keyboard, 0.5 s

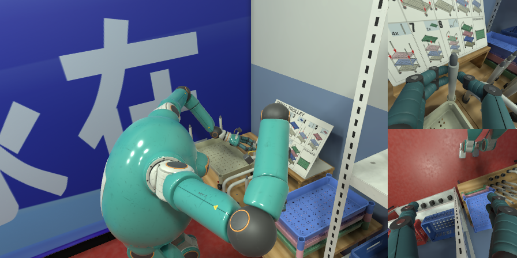R 176 561 629, 0 100 0, -13 0 99, 126, tips 0 -75 146, 12 74 147, -12 74 147. L 259 886 1349, 90 39 -21, -23 1 -97, 13, tips 0 16 144, 12 -14 146, -12 -14 145. Base. Camera 1660, -5 48 88, 99 10 0

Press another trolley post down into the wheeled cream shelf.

L> a22 r7 w3 z21 thumb 0 12 2 index 0 -10 1 middle 0 -10 1
